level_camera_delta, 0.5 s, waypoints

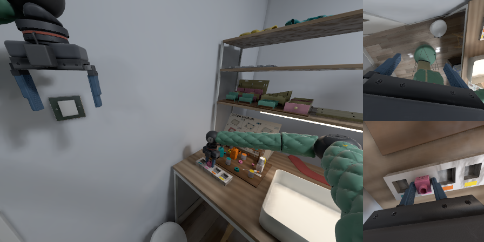R 200 581 688, 0 100 0, 63 0 -78, 41. L -268 63 284, 0 100 0, 96 0 27, 110. Base. Camera 626, 0 35 94, 100 0 0

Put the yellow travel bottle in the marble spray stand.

R530450502500485500507 L499500500500500500500 B500500500
